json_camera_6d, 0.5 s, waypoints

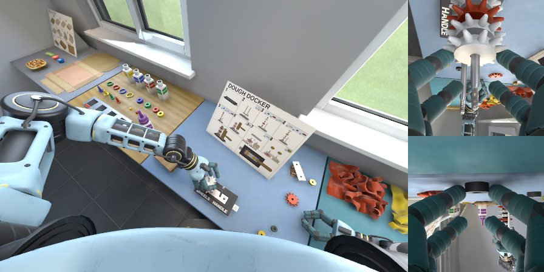R 420 342 583, -71 -11 70, -57 67 -47, 20, tips 18 -17 131, 19 19 131, -19 17 131, -19 -17 131. L 30 175 560, 54 62 57, 34 -78 53, 39, tips 18 27 131, 19 -29 131, -19 -21 130, -19 22 130. Base. Camera 703, 0 -57 -82
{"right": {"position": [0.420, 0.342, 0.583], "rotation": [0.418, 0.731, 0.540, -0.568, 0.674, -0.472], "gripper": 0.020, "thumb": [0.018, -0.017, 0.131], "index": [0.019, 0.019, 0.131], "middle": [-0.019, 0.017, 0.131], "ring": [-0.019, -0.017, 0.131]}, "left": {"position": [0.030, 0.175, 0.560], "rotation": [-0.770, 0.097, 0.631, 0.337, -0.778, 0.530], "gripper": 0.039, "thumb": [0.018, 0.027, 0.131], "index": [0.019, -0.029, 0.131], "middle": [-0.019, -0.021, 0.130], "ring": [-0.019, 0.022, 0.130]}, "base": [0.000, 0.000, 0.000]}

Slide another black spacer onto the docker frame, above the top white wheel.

{"right": {"position": [0.421, 0.342, 0.585], "rotation": [0.421, 0.729, 0.539, -0.568, 0.675, -0.470], "gripper": 0.004, "thumb": [0.018, -0.015, 0.130], "index": [0.019, 0.013, 0.129], "middle": [-0.019, 0.013, 0.130], "ring": [-0.019, -0.014, 0.130]}, "left": {"position": [0.030, 0.175, 0.561], "rotation": [-0.770, 0.097, 0.631, 0.337, -0.778, 0.531], "gripper": 0.045, "thumb": [0.018, 0.032, 0.131], "index": [0.019, -0.032, 0.131], "middle": [-0.019, -0.032, 0.131], "ring": [-0.019, 0.032, 0.131]}, "base": [0.000, 0.000, 0.000]}
